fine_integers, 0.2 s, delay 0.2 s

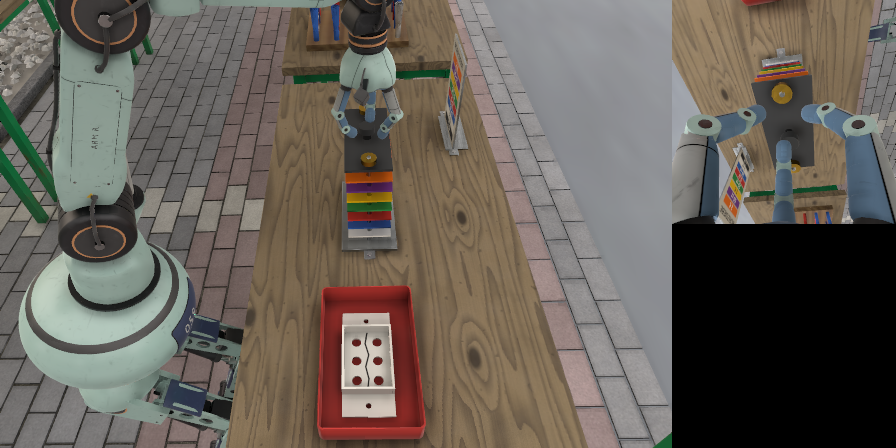R 426 152 301, 0 0 -100, -79 61 0, 43, tips 0 -30 146, 26 14 146, -26 15 146. Base. Camera 406 -568 823, -5 68 -73, 100 1 -5
42613,15151,30116,13810,-28187,16,4336,0,-2984,14618,2562,1439,14628,-2593,1474,14650,0,0,0

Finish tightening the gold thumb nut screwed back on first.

42593,13722,26492,21688,-22695,-2,4340,0,-3022,14618,2602,1412,14621,-2600,1469,14658,14,-1,-1
